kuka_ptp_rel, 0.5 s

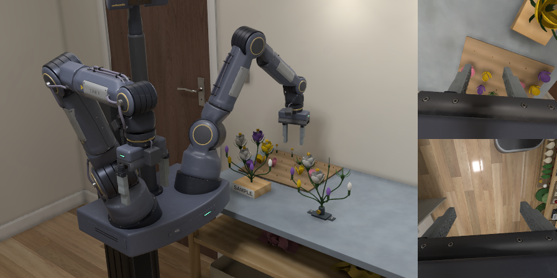R joints 23 -2 18 91 -19 89 -5, 358 -337 416, 0 0 -100, 0 100 0, 110. L joints 24 13 -57 102 10 51 20, 159 584 202, 0 -1 -100, -97 -25 0, 54. Torso joints 573. Base. Camera 1239 -1062 973, -63 68 -36, 74 67 -4

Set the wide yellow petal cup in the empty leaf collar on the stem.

L: PTP_REL {A1 27.94, A2 9.24, A3 7.71, A4 -5.62, A5 15.31, A6 -0.74, A7 -31.69}
